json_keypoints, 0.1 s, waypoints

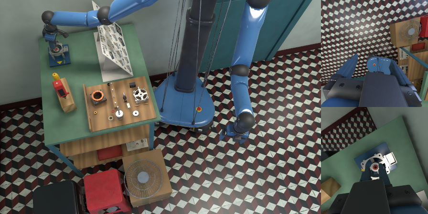R 144 -870 114, 2 -23 -97, -99 -10 0, 25. L 594 231 142, 0 0 -100, 0 -100 0, 94. Base. Camera 1103 -108 1356, -46 -3 -89, -15 99 4
{"right": {"points": [141.1, -842.6, 230.5, 166.4, -867.7, 113.7, 121.6, -872.5, 113.7]}, "left": {"points": [594.5, 230.7, 261.7, 594.4, 173.8, 141.6, 594.4, 287.8, 141.7]}, "base": [0.0, 0.0, 0.000]}

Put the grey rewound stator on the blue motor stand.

{"right": {"points": [140.3, -833.8, 279.7, 166.0, -858.9, 163.0, 121.1, -863.2, 162.7]}, "left": {"points": [594.4, 231.3, 261.9, 594.3, 174.3, 141.9, 594.3, 288.3, 141.9]}, "base": [0.1, 0.1, 0.000]}
